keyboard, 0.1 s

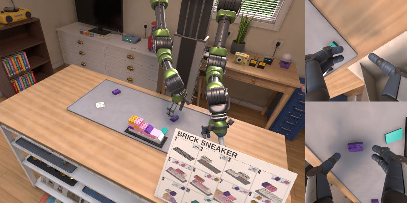R 192 734 858, -1 100 -1, -70 -2 -72, 76, tips 0 -47 145, 12 46 147, -12 46 146. L 321 684 589, -1 100 2, 35 2 -94, 56, tips 0 37 135, 12 -36 136, -12 -36 135. Base. Camera 1662, 5 61 79, 100 -8 0

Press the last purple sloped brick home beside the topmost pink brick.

R> f7 x9 L> x1
